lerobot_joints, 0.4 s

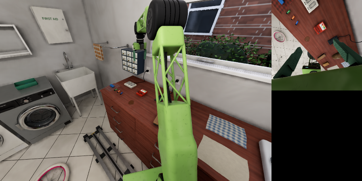R joints 1 29 69 0 82 -18, 901 -15 431, 0 -1 -100, 30 -95 1, 104. Torso joints 636. Base. Head -10 35. Camera 27 179 675, 81 -14 -57, -17 -98 0
{"j1.pos": 0.9, "j2.pos": 29.4, "j3.pos": 69.0, "j4.pos": -0.4, "j5.pos": 81.7, "j6.pos": -18.2, "grip.pos": 100, "t1.pos": 636.2, "forward.pos": 0.0, "left.pos": 0.0, "turn_left.pos": 0.0, "pan.pos": -10.1, "tilt.pos": 34.6}

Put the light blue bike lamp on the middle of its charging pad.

{"j1.pos": -3.0, "j2.pos": 34.1, "j3.pos": 68.3, "j4.pos": 0.0, "j5.pos": 77.8, "j6.pos": -18.1, "grip.pos": 100, "t1.pos": 636.2, "forward.pos": 0.0, "left.pos": -0.1, "turn_left.pos": 0.0, "pan.pos": -10.2, "tilt.pos": 34.6}
